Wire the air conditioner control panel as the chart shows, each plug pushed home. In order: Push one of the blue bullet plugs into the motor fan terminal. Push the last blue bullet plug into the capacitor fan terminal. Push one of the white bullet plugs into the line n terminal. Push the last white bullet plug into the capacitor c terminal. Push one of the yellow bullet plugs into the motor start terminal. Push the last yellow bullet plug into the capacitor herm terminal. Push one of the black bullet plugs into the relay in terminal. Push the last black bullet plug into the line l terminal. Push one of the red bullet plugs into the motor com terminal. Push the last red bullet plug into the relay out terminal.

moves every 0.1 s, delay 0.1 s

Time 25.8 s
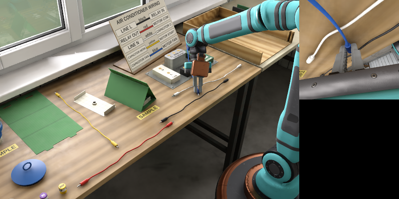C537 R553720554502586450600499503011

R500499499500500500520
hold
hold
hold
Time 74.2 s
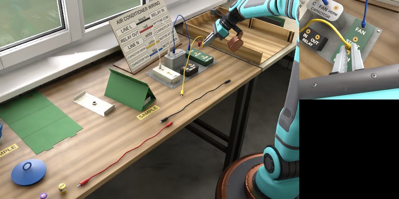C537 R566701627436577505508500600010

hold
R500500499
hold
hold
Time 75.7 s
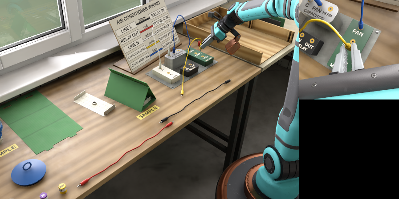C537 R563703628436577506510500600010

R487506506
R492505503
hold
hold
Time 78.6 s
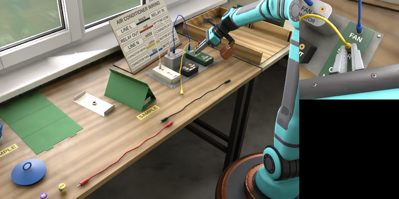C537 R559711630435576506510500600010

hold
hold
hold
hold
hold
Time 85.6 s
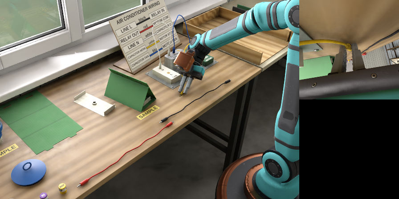C537 R535719553463564433587500451011

hold
hold
R502491503503499499500
R504480507506498498500
R507463512510496495500
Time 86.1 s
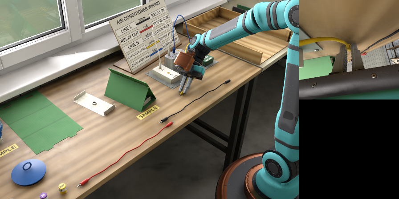C537 R535718553463565434587500452010

R509450516514494493500
R511439521518491491500
R512431524521489490500
R512427526523488490500
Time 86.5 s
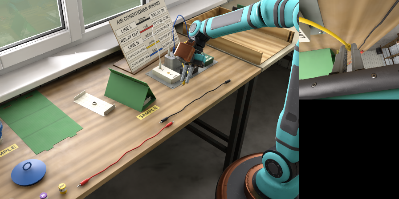C537 R538703559473577442591501458010

R512425527525487490500
R511425529527486491500
R510426531529485492500
R509429534530484493500
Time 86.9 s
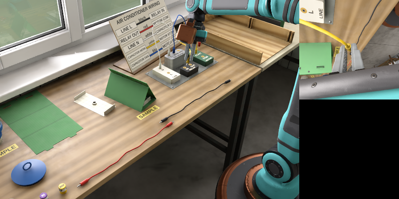C537 R541683567487591460595501470010

R509433537532483493500
R506442542534481495500
R503454546536480497500
R499478550537478499500
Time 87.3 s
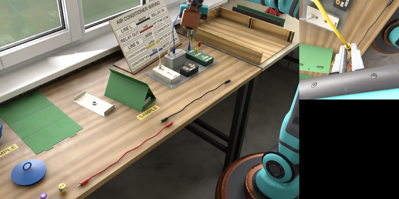C537 R544662578498600491599501488011

R495502552537477501500
R492528550534477503500
R489547547531478504500
R488561542527480505500
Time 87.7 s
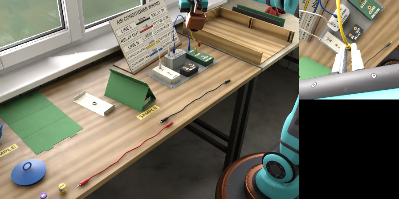C537 R543659594495596529599501513011

R487568538524482506500
R488567533519484506500
R489562527515487506500
R492552521511490505500
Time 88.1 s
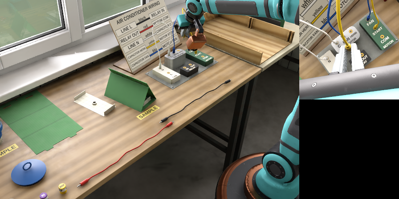C537 R538678608482584552594500533011

R494541515508493504500
R497526509
hold
R500505501
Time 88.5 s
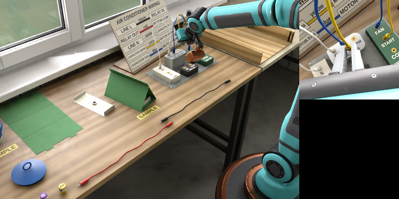C537 R536693614473577558591500542011

hold
hold
hold
R500502508501500500500
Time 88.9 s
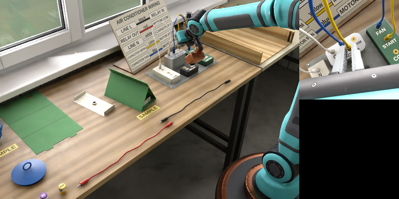C537 R536694614473577558591500542011

R499504516
R498507522
R498507522
R499507516
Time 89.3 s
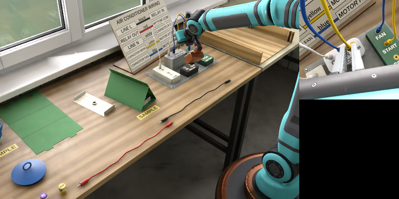C537 R535696619473576559591500542011

R501504509
R501502503
hold
hold
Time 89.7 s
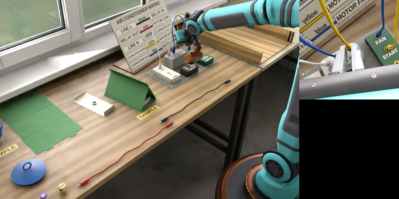C537 R535697622473576559591500542011

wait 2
R500501500
R500503500
R500505499
R501506499
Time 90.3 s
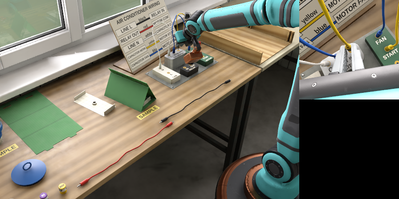C537 R535698623473576559591500542011

R501506499
R501507499
R500508499
R500508499
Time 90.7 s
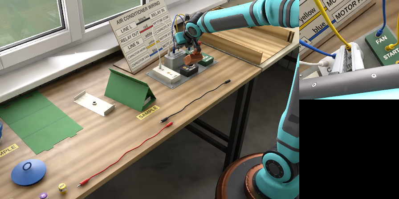C537 R535700622473576559591500542011

R500509499
R500509499
R500511499
R500512499
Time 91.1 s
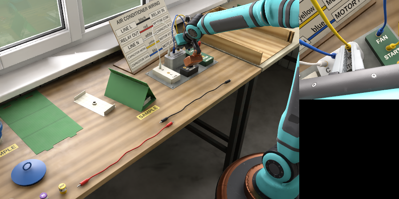C537 R535701622473575560591500542011

R500512500498500499500
hold
R500508499
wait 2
R500503499499500499500
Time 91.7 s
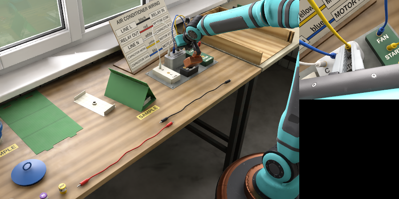C537 R535702622473575560591499542011

R500499500500500500500
R500497500
hold
hold
R501498499
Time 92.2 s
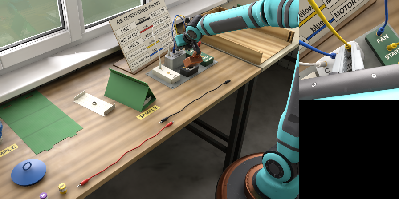C537 R535702622473575560591499542011

hold
hold
R501498499500500500500
R501498499500500500510
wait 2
R500499499
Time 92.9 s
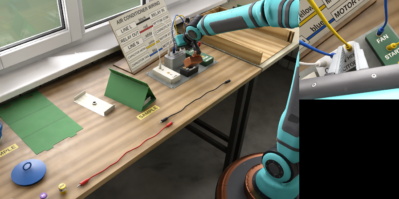C537 R535702622473575560591500542021

R500499499
R504492494500501500500
R509482488500504500500
R516467478498510499500
R520456470496517499500
